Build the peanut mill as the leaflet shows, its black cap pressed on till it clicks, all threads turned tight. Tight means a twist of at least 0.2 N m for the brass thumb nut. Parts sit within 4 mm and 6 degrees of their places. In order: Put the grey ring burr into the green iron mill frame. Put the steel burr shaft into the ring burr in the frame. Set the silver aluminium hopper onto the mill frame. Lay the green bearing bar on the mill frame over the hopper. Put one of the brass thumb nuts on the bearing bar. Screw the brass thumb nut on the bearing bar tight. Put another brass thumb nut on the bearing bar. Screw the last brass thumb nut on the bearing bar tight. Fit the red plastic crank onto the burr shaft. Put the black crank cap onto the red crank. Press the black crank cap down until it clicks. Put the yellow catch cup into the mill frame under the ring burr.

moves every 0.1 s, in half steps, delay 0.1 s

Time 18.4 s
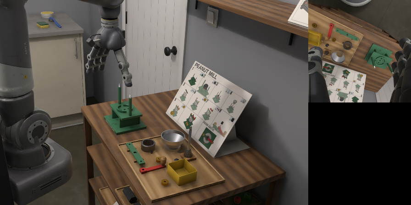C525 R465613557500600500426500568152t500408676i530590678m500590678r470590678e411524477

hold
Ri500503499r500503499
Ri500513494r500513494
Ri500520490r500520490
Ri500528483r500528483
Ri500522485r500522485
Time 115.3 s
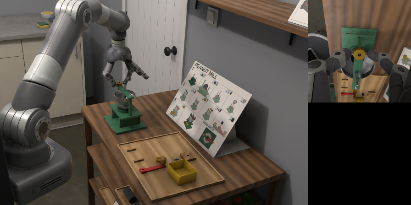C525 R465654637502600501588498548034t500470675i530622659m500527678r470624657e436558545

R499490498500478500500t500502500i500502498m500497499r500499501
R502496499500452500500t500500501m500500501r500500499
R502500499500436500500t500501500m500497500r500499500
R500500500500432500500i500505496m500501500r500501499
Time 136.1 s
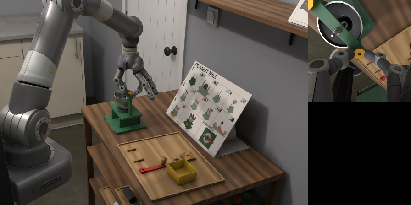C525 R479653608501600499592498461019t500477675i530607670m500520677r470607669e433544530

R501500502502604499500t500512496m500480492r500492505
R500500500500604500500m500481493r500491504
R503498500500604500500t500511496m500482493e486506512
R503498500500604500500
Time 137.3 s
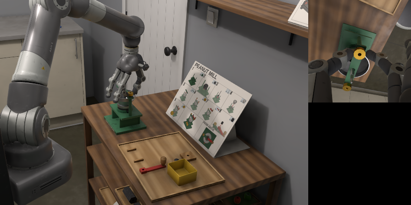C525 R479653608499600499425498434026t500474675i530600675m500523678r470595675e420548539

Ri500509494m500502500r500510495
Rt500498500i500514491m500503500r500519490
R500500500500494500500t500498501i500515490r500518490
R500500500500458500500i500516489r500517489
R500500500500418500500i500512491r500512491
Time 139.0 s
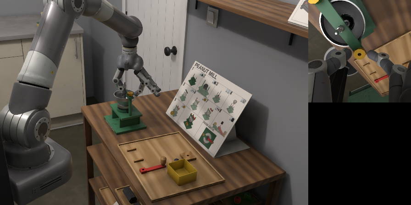C525 R479653608502600500600498491033t500471676i530619662m500527678r470624657e434544529

R500500500500396500500i500503497
R500500500500396500500t500504500m500498501
R500500500500396500500t500505500m500496501
R500500500498402501500t500505500m500496500
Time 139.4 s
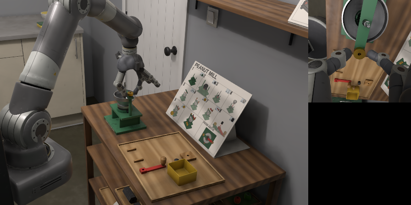C525 R479653608502600501575498566032t500471676i530620661m500527678r470624657e439543526

R502500499498436501500t500501500m500498500
Rt500505498i500503498m500492497r500498502
R500498500500534500500t500510496i500499501m500485494r500493506
R498500501500582500500t500514495i500494504m500479492
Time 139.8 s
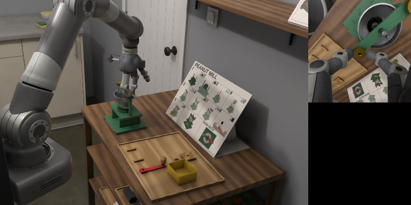C525 R479653608501600501536499593025t500475676i530621660m500524678r470624657e442543525

R498498501500602500500t500514495i500492506m500479492r500492506
R500498500502606499500t500515494i500492506m500478491r500492506
R498498501502604499500t500515495i500492505r500492506
R498498501500604500500i500492505m500480492r500492505
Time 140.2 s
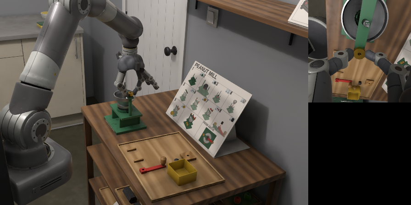C525 R479653608502600501588498548021t500476675i530615665m500521677r470615665e438543527

R500498500500604500500t500514495i500492505r500492505
R501498502500604500500i500492505r500492505
R501498502500604500500t500513495i500492505m500481492r500492505
R501498502500604500500i500492504m500481493r500493504
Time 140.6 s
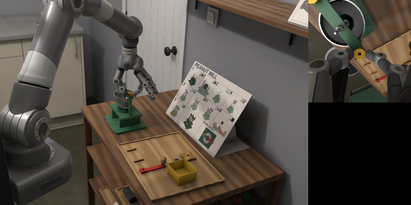C525 R479653608502600500598498480021t500477675i530606670m500521677r470607670e433544530

R501498502499604498500e484504512
R501498502499604498500i500496502
R503498500502604499500i500497501m500481493r500498501
R502498499502604499500t500512496
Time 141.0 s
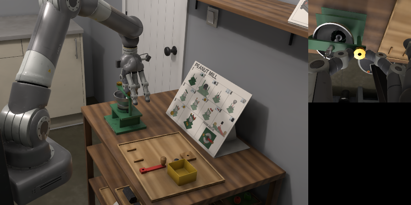C525 R479653608501600498545498411021t500477675i530597675m500521677r470599675e429545534

R502498499500604500500
R503498500500604500500t500510497m500485495
R502498499500604500500t500504499m500494498
R503498498500600500500t500499500i500501500m500501500r500501500
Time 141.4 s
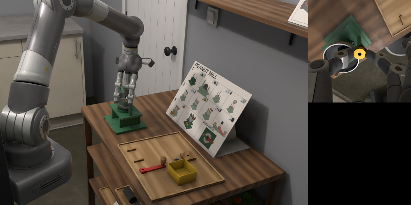C525 R479653608499600499467498406021t500477675i530595676m500521678r470598675e424547537

R502498499499566498500t500498500m500502500
R502498499499526498500t500497500m500503500
Rr500499500
hold
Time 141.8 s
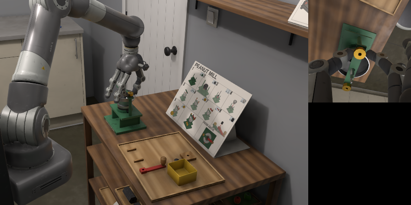C525 R479653608499600499426499433025t500475676i530596676m500524678r470599675e420548539

Rt500498500i500509495m500501500r500508495
Ri500517490m500501500r500515491
R499500498500496500500t500498500i500520488m500502500r500520487
R499500498500460500500i500516489r500515489
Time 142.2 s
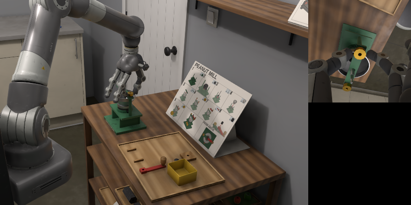C525 R479653608499600499425499434030t500472676i530603672m500525678r470605672e420548539

R500500500501418502500i500513490r500512491
R500500500500400503500r500508494
R500502500500396500500i500506495
R500500500500396500500
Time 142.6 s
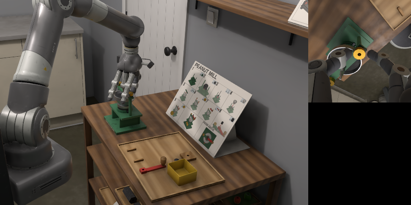C525 R479653608499600498468498405033t500471676i530622659m500527678r470623659e424547537

R500498500500396500500r500501498
R500500500500396500500
R500500500500398500500r500504497
R500500500500396500500r500503497
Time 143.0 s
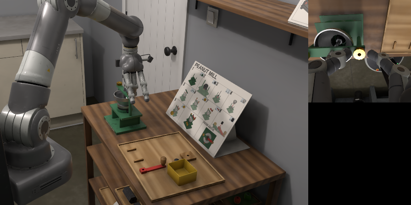C525 R479653608501600498546498411033t500471676i530624657m500527678r470621660e429545534

R500500497501396502500r500504496
R499500498501396502500
R500500500500396500500r500501499
R500500500500398500500
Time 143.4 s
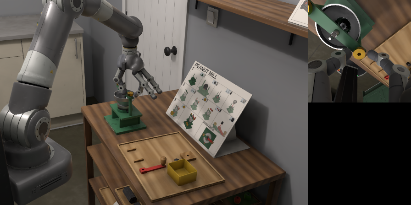C525 R479653608502600500596498472033t500471676i530624657m500527678r470624657e434544530

R500498500500398500500
R502498499500396500500
R502500499500396500500t500503500m500497500
R500500500500396500500t500505500m500495500
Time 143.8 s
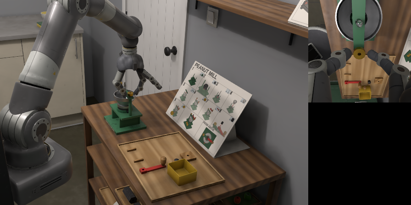C525 R479653608502600501587498549033t500471676i530624657m500527678r470625657e438543527

R499500498498402501500
R499500498498436501500t500501500m500499500
R500500500t500505499i500498502m500492498r500498502
R500500500500534500500t500512496i500493506m500482493r500494505
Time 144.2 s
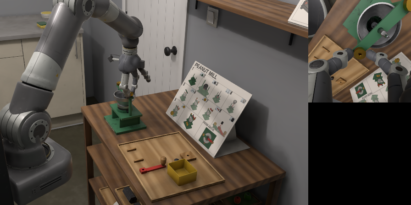C525 R479653608501600501537499593025t500475676i530624657m500523678r470625657e442543525

R500500500500582500500t500517493m500474489r500493506
R500498500500602500500t500512496i500492506m500481493r500492506
R500498500502604499500i500492506r500492506
R500498500502604499500i500492506r500492506
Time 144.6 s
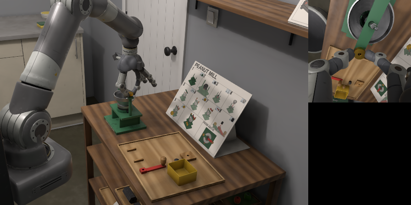C525 R479653608501600501576499565019t500478675i530617663m500520677r470618662e439543527

R500498500500604500500t500511496i500492505m500483494r500492505
R500498500500604500500t500510496i500492505m500484494r500492505
R500498500500604500500t500510497i500492505m500485495r500492505
R500498500500606500500t500509497i500492505m500486495r500492505
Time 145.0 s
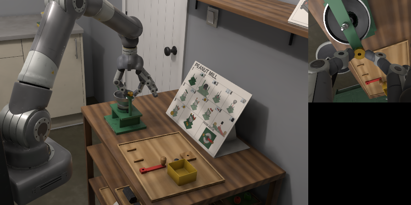C525 R479653608502600500600498500019t500477675i530609669m500520677r470609668e434543529

R500498500500604500500i500492504r500492505
R500498500500604500500t500508497m500487495r500492504
R500500500500604500500m500488496e485506513
R500498500499604498500i500496501
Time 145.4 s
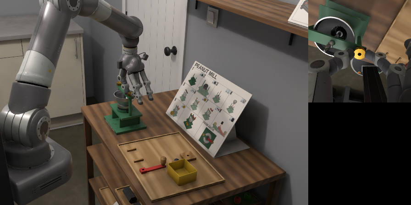C525 R479653608501600499569499428020t500477675i530599675m500520677r470600674e430545533

R502498499499604498500r500498501
R502500499500604500500t500508498i500498501
R502498499500604500500t500506498m500491497
R502498499500604500500t500502499m500496499
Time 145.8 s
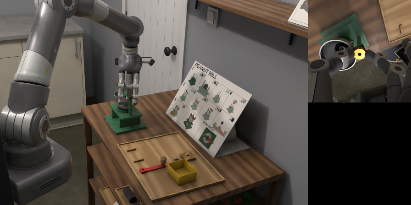C525 R479653608500600498486498401020t500477675i530594676m500520678r470595676e425546536

R502498499500598500500t500499500m500501500r500501499
R502500499500566500500t500498500m500502500
R502500499500526500500t500497500m500503500
Rt500496500m500503500
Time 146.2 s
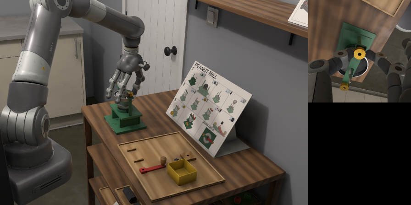C525 R479653608498600499427498432024t500475676i530595676m500522678r470595676e421548539

R498500501500500500500t500497500
Ri500511494m500502500r500511495
Rt500499500i500519490m500502500r500519489
R500500500500494500500t500499500i500523486r500520488
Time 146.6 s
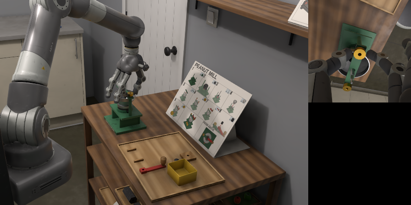C525 R479653608498600499425498434029t500472676i530595676m500525678r470596675e420548539

R499500498500460500500i500517488r500516489
R502498499500418500500i500511491r500511491
R502498499500398500500i500507494r500507494
R502500499500396500500
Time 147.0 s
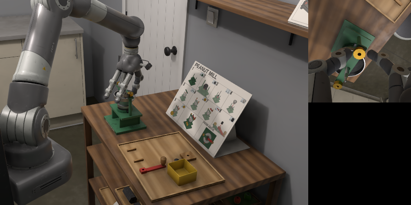C525 R479653608499600499450498414032t500471676i530620661m500527678r470620661e423547538

R500500500500396500500
R500500500500396500500i500502499r500501499
R499500498500398500500
R499500498500398500500
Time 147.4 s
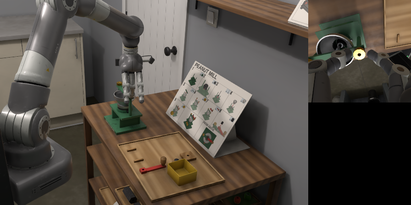C525 R479653608500600498528498404032t500471676i530624657m500527678r470624657e428545534

R500498500500396500500
R500500500501396502500
R500500500501396502500i500502498
R500500500500396500500
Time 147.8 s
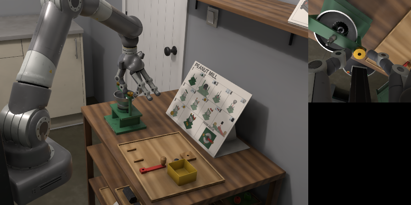C525 R479653608502600499583498445032t500471676i530623659m500527678r470624657e432544531

R500500500500396500500
R499500498500398500500
R502498499500398500500
R502498499500396500500t500503500i500502498m500496500
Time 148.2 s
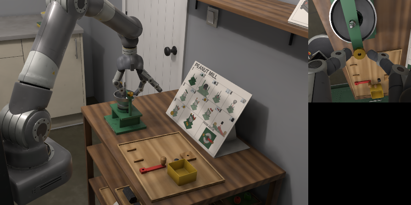C525 R479653608502600501595498531032t500471676i530623659m500527678r470624657e437543528

R500500500500396500500t500505500m500495500
R500500500498402501500m500495500
R500500500498436501500t500501500m500499500
R500500500t500504499i500501499m500492498r500498502
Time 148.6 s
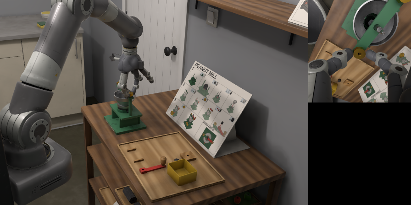C525 R479653608501600501545498589025t500475676i530622660m500523678r470624657e442543525

R500500500500534500500t500509497i500498502m500485495r500493506
R500500500500582500500t500513495i500494505m500479492
R499500498500602500500t500511496i500492506m500482493r500492506
R499498498500606500500i500492506m500484494r500492506
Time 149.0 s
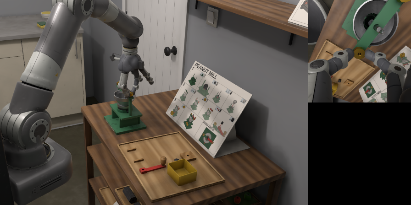C525 R479653608501600501562499579020t500476675i530619662m500520678r470619661e441543526

R500498500500604500500t500509497i500494504m500485494r500492506
R500498500500604500500i500498501m500486495r500492505
R500498500502604499500r500492505e484502509
R500498500500604497500i500502498m500487495r500492505
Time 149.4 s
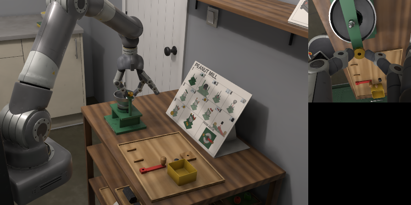C525 R479653608501600500599499510020t500477675i530606672m500520678r470610668e436544529

R500498500500604500500t500508498r500492505
R500500500500604500500r500492504
R500498500500604500500m500487496
R500498500500604500500
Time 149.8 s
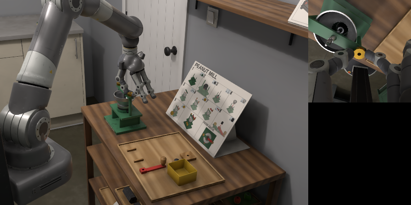C525 R479653608501600499582499443020t500476675i530602674m500520678r470602673e431544531

R502500499500604500500m500489496r500496501
R502500499499604498500t500506498m500490496
R503500500499604498500m500491497r500498501
R503500500500604500500t500504499i500506497m500493498
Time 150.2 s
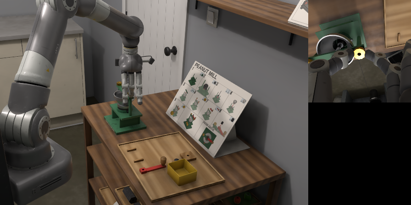C525 R479653608500600499516499401020t500476676i530602674m500520678r470596676e427546535

R502498499500604500500t500502499i500502499m500497499
R502498499500600500500t500499500i500499500m500501500
R500500500500566500500t500498500m500502500
R500500500500526500500t500496500i500498501m500502500
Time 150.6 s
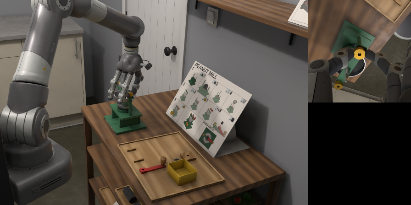C525 R479653608499600499440498420022t500476676i530605672m500521678r470595676e421548538

Rt500495500m500503500
Rt500497500i500505498m500504499r500506497
Ri500507496r500510495
Rt500499500i500513491m500502500r500517491
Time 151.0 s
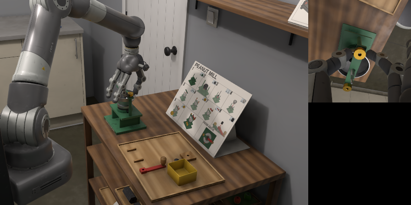C525 R480653608498600499425498434030t500472676i530604673m500525678r470596676e421548539

R500500500500494500500i500512491r500519488
R500500500500460500500i500508494r500516489
R500500500500418500500i500505496r500512490
R500500500500400500500i500505496r500508493
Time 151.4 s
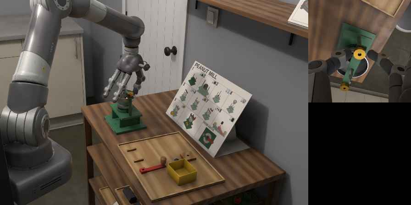C525 R479653608499600499434498425032t500471676i530614666m500527678r470616664e421548538

R500500500500396500500i500505496
R500498500500396500500i500505496r500503498
R500498500500396500500i500505496
R499500498500396500500i500505495
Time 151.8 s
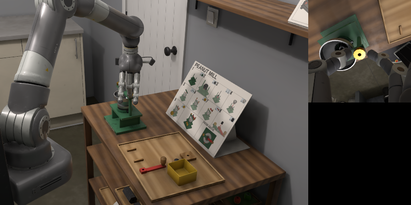C525 R479653608500600498497498400033t500471676i530618663m500527678r470623658e426546535

R499500498500396500500i500505495
R500500500501396502500
R500500500500398503500i500503497
R500500500500398500500
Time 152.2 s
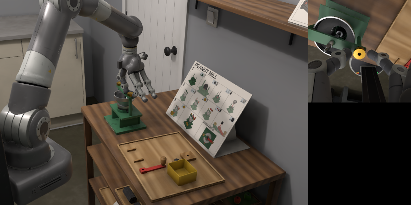C525 R479653608502600499571498429033t500471676i530620661m500527678r470625657e431544532

R500500500500396500500i500503497
R499500498500396500500i500503497
R502500499500396500500i500506494
R502498499500396500500
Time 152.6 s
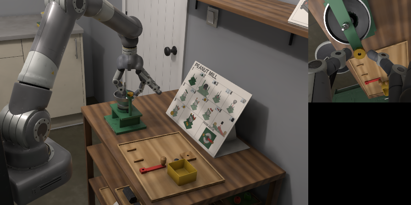C525 R479653608502600500599498511033t500471676i530618663m500527678r470625657e436544529

R500498500500398500500t500503500m500496500
R499500498500396500500t500505500m500495500
R500500500500400503500m500495500
R500500500498436501500t500501500m500499500
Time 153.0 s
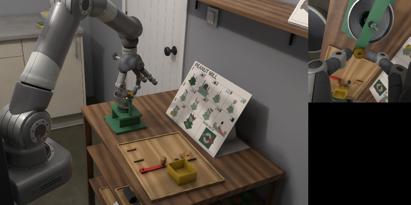C525 R479653608502600501561498579028t500473676i530619662m500524678r470625657e440543525

R500500500500480500500t500504499i500505496m500492498r500499501
R500500500500534500500t500509497i500501499m500484494r500495504
R500500500500582500500t500514495i500497503m500478491r500491507
R500500500500602500500i500493506m500481492r500492507
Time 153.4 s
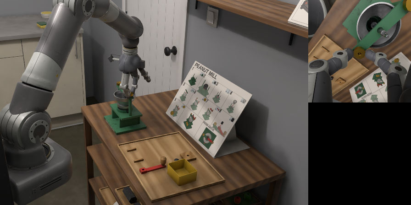C525 R479653608501600501546498589022t500476675i530620661m500521678r470623658e442543525

R499498498500604500500i500493505m500482493r500492506
R498498501500604500500t500512496i500493505m500483494r500492506
R498498501500604500500i500496503r500492505e482500510
R500498500502604499500t500511496i500499500r500492505
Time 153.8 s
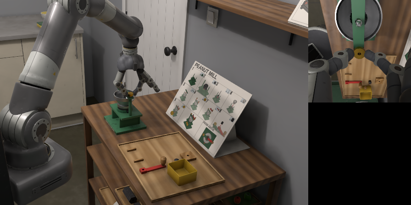C525 R479653608501600500592499539020t500476675i530611668m500520677r470614666e437544528

R500500500500604500500m500483494r500492505
R500498500499604498500t500510497m500484494r500492505
R501498502499604498500i500495503m500485495
R501498502500604500500t500509497i500493504m500486495
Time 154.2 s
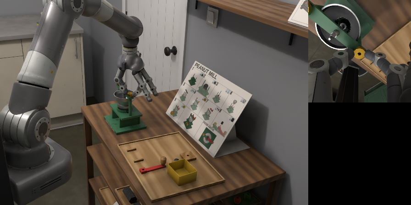C525 R479653608501600499588498452020t500476675i530607670m500520678r470603673e433544531

R501500502500604500500i500493504
R502500499500604500500t500508497m500487495
R502498499499604498500t500507498i500497501
R503500500499604498500i500497501m500488496
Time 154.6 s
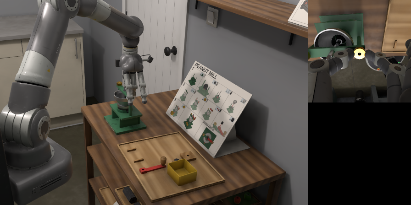C525 R479653608500600498526498403020t500477675i530601674m500520678r470600675e428545534

R503500500500604500500t500506498m500491497
R502498499502604499500t500502499i500501500m500496499
R502500499499600498500t500499500i500502499m500501500
R500500500500566500500t500497500m500502500
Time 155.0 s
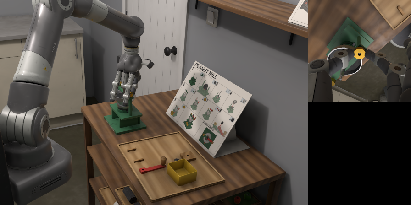C525 R479653608499600499448498414021t500477675i530598675m500521678r470600675e422547538

R500500500500526500500t500496500m500503500
Rt500496500i500501500m500503500
R500500500t500498500
Rt500499500i500512493m500503500r500512493
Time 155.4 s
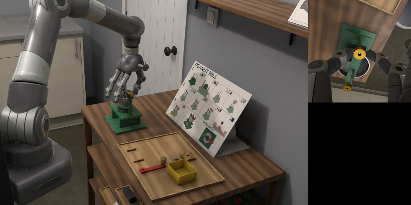C525 R479653608499600499425498434026t500474675i530600674m500523678r470600675e420548539

Rt500499501i500515490r500518488
R500500500500494500500i500518487r500517488
R500500500500460500500i500514490r500510492
R500500500500418500500t500499500i500510492r500508494
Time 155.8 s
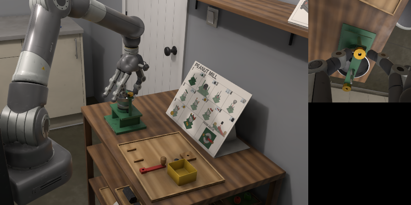C525 R479653608499600499425498433031t500472676i530611667m500526678r470612667e420548539

R502498499500398500500
R502498499500396500500e531488481
R500500500500396500500r500505495
R500500500501396502500i500501499r500504496
